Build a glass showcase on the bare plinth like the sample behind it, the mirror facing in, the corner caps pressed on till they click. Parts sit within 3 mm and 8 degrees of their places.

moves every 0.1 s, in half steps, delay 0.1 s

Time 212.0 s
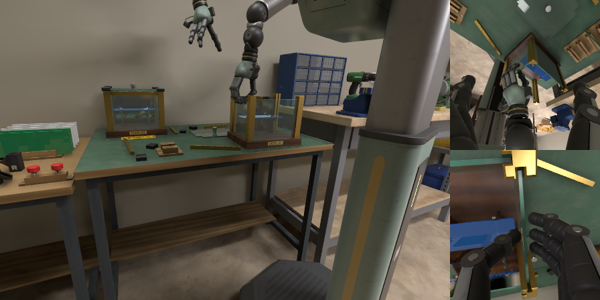C517 R518514480486599497408485464013t500484644i523515647m500515646r477514647e574402524 L486462505527595487548498588126t500576645i523398629m500426647r477399631e487374435

R517444543504474497500t500500501
R525468569506462496500e551464518
R530488590506452496500e553474519
R531500597506448496500e553484519
R532504600506446496500e550490517
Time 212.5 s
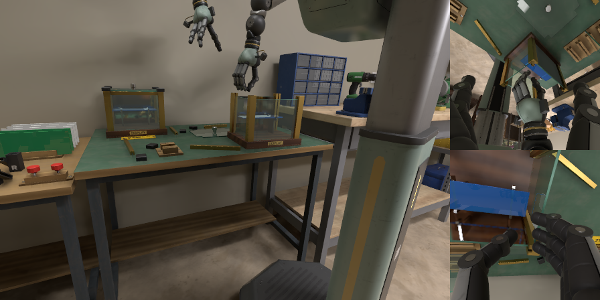C517 R523503494488599497421489440018t500481645i523517647m500517646r477517647e586392528 L486462505527595487548498588126t500576645i523398629m500426647r477399630e487374435

R531504597506446496500e543496516
R530502596506446496500e545512521
R531504592506446496500e545532526
R532504595506446496500e542538524
R531504594504446495500e532530517
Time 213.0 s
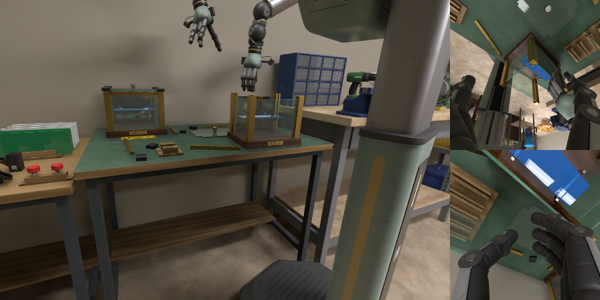C517 R532504522493600498460495408018t500481645i523517647m500517646r477517647e600393534 L486462505527595487548498588126t500576645i523398629m500426647r477399630e487374435

R531504594504446495500e524530514
R531506597504444495500e521530512
R531504594504446497500e514526509
R531506594504446497500e506528507
R527508588504450497500e494522504 Lr500498498
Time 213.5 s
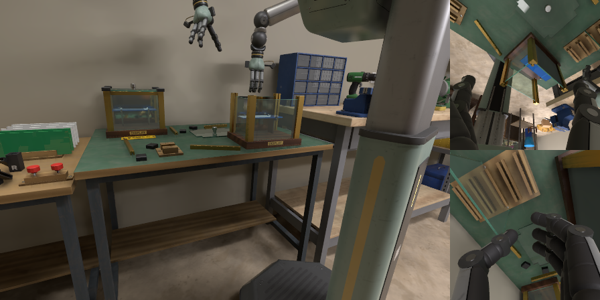C517 R540506550497600499510499401018t500481645i523517647m500517646r477517647e608401538 L486462505527596487548498588126t500576645i523398629m500426647r477399630e487374435

R521514568504460497500e486520502
R513516542502472496500e488526503
R507512517
R501502503
R499496497502500501500
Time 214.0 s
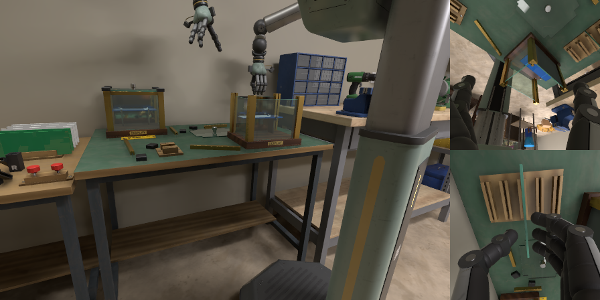C517 R545510566500600499540500408018t500481645i523517647m500517646r477517647e608406539 L486462505527596487548498588126t500576645i523398629m500426647r477399631e487373435

R500496496
hold
hold
hold
R502510496
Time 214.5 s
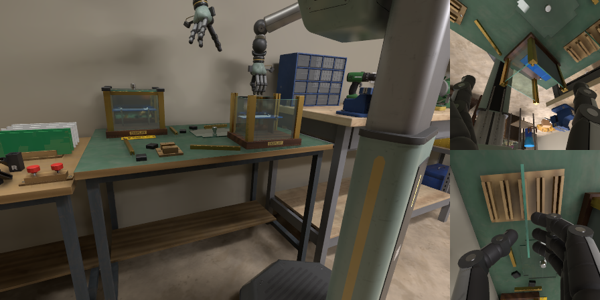C517 R545510566500600500540500408018t500481645i523517647m500517646r477517647e608406539 L486462505527596487548498588126t500576645i523398629m500426647r477399631e487373435

R506522496
R506532496
R501536498
R499540497
R500538496
